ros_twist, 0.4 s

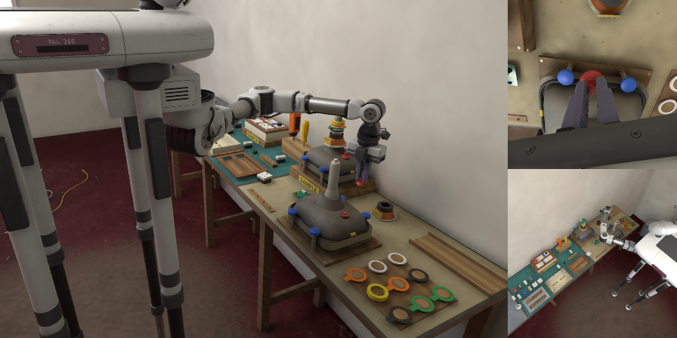R 776 -98 948, -1 0 -100, 35 -94 0, 11. Base. Camera -27 -864 1470, 42 80 -43, 89 -46 2

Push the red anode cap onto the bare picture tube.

twist: {linear: {x: -0.186, y: -0.156, z: 0.088}, angular: {x: 0.01, y: 0.01, z: 0.67}}
gripper: {position: 0.000}
cmd_vel: {linear: {x: 0.000, y: 0.000}, angular: {z: 0.000}}
